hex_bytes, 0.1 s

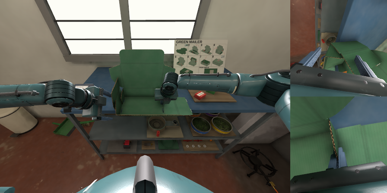R 104 406 431, -1 92 39, 100 -1 3, 3. L -165 335 325, 32 79 52, -7 -53 85, 100. Base. Head 0 40. Camera 1244, 0 64 77, 100 0 0

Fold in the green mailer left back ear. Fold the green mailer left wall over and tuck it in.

800800800800800800FFF7F77F98077F17EC81417A800800800800800
